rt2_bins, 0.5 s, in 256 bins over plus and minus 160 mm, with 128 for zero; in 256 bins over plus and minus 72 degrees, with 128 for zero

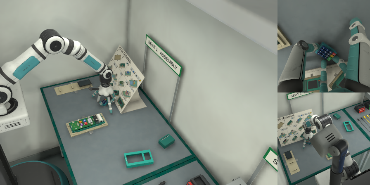R 650 73 19, 0 1 -100, 96 26 0, 48, tips 0 -32 147, 100 -32 140, 20 29 147, -17 23 145, -101 -33 139. Base. Camera 182 -1125 1182, 40 66 -64, 88 -46 7

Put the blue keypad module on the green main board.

0 110 119 160 128 128 110 201 128 128 128 127 128 129 128 128 128 128 128 128 128 128 128 128 128 128
